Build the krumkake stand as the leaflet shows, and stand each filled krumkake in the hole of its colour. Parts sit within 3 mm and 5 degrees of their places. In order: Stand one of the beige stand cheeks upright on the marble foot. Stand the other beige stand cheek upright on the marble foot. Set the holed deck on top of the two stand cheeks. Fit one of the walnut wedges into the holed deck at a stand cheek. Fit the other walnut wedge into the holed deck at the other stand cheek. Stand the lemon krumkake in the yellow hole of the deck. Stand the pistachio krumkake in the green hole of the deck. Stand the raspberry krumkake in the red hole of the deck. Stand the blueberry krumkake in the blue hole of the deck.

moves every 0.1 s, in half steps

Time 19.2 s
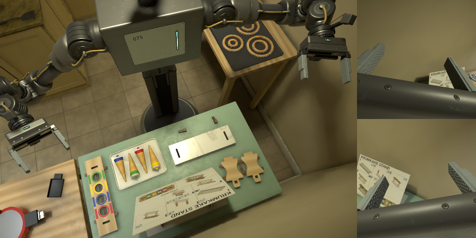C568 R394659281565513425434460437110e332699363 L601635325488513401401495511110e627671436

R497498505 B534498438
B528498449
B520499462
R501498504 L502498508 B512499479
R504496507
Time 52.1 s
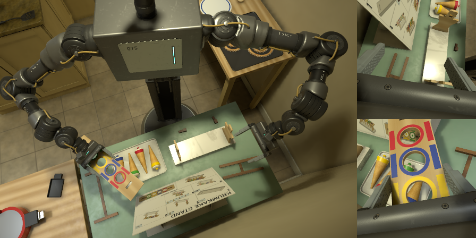C568 R415744290562565456442499418089e326693362 L560718302433571476466500594110e630660377

R602470547500472500500
R602470547502472500500
R602468547502472500500
R602468549500472500500
R601468550500472500500
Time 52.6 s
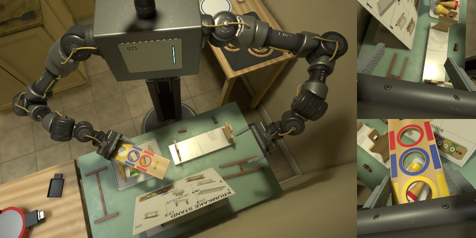C568 R441736302570566472464499407089e338702347 L560718302434571476466500594110e630660377

R601470550500472500500
R600472548500472500500
R602476545502472500500
R604488537502472500500
R606500530500474500500
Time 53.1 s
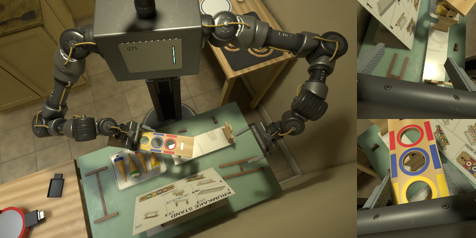C568 R468730314575566491489500401089e361708325 L560718302434571476466500594110e630660377

R607510524500476500500
R606516522500476500500
R608520519500476498500
R608520519500476498500
R608520519500476500500
